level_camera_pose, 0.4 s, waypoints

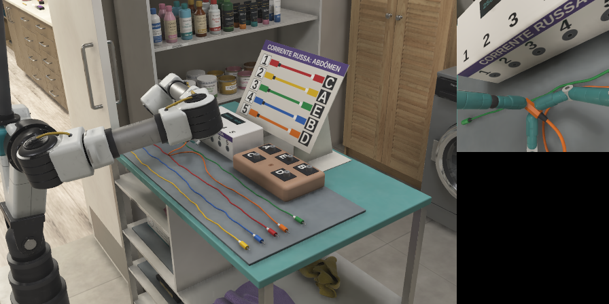R -162 784 1686, 29 76 59, -21 65 -73, 13, tips 0 -15 166, 9 4 167, -12 6 166. Base. Camera 832, -2 44 90, 100 4 0
R459696671529576559479565427013t500500500i500500500m500500500 B500500500

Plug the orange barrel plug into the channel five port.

R476695653552568551456573447001t500508496i488494493m513495494
